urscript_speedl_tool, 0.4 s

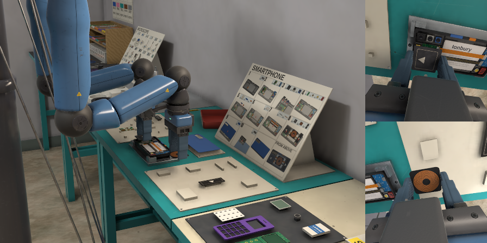R -13 524 1332, 0 100 0, 42 0 -91, 52. L -131 538 1528, 0 100 0, 41 0 -91, 47. Base. Camera 585, 0 31 95, 100 0 0

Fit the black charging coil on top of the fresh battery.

speedl(in_tool([-0.034, -0.008, -0.015, 0.00, 0.01, 0.00]), a=5) # right
rq_move(120) # right
speedl(in_tool([0.000, 0.000, 0.000, 0.00, 0.00, 0.00]), a=5) # left
rq_move(134) # left
set_base([0.000, 0.000, 0.000])
